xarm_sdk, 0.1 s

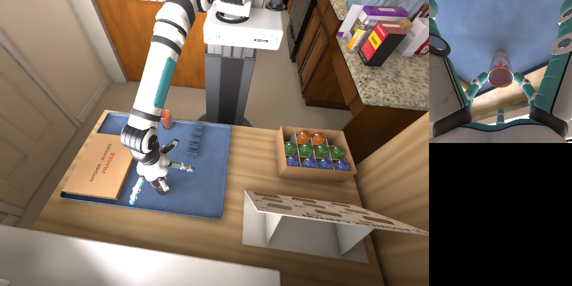R 726 -174 896, 0 0 -100, 100 7 0, 158, tips 0 -118 127, 111 -36 129, 22 28 150, -69 95 129, -33 -11 150. Base. Camera 986 47 1552, -56 -6 -83, -14 99 2
arm.set_servo_cartesian([725.7, -173.8, 895.7, -179.9, -0.1, 94.0])
arm.set_gripper_position(850)
arm.move_thumb(0.0, -118.4, 126.9)
arm.move_index(111.5, -36.0, 129.5)
arm.move_middle(21.5, 28.4, 150.4)
arm.move_ring(-69.0, 94.7, 129.3)
arm.move_little(-32.9, -11.1, 150.1)
base.move(0.0, 0.0, 0.0)

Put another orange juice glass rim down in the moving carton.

arm.set_servo_cartesian([725.4, -173.7, 895.1, -179.9, -0.2, 94.0])
arm.move_thumb(0.0, -118.5, 126.8)
arm.move_index(111.4, -36.0, 129.5)
arm.move_middle(17.5, 25.4, 151.4)
arm.move_ring(-69.4, 95.1, 128.8)
arm.move_little(-28.9, -8.1, 151.1)
